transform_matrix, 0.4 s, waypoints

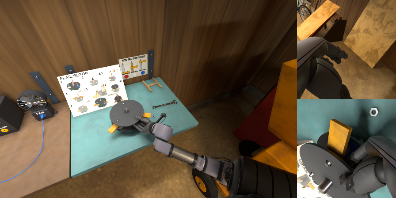R 510 -422 129, 99 2 12, 12 -27 -96, 0, tips 18 44 123, 22 62 127, 5 58 127, -11 53 121, -28 49 109. L 537 460 418, 71 41 -57, 50 -87 0, 96, tips 15 12 123, 26 -105 124, 5 -106 125, -16 -106 122, -40 -102 103. Base. Head -58 45. Camera 202 -69 751, 37 -60 -71, -85 -53 0
right matrix: -0.018 0.124 0.992 0.510 -0.964 -0.265 0.015 -0.422 0.265 -0.956 0.124 0.129; gripper: 0.000; thumb: 0.018 0.044 0.123; index: 0.022 0.062 0.127; middle: 0.005 0.058 0.127; ring: -0.011 0.053 0.121; little: -0.028 0.049 0.109
left matrix: 0.496 0.500 0.710 0.537 0.286 -0.866 0.410 0.460 0.820 -0.001 -0.572 0.418; gripper: 0.096; thumb: 0.015 0.012 0.123; index: 0.026 -0.105 0.124; middle: 0.005 -0.106 0.125; ring: -0.016 -0.106 0.122; little: -0.040 -0.102 0.103
base: 0.000 0.000 0.000
head: -1.016 0.784

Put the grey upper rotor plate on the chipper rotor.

right matrix: 0.009 0.034 0.999 0.511 -0.968 -0.252 0.017 -0.423 0.253 -0.967 0.031 0.123; thumb: 0.019 0.071 0.108; index: 0.019 0.036 0.116; middle: 0.005 0.045 0.120; ring: -0.011 0.048 0.120; little: -0.029 0.049 0.109
left matrix: 0.496 0.500 0.710 0.538 0.286 -0.866 0.410 0.460 0.820 0.000 -0.572 0.419
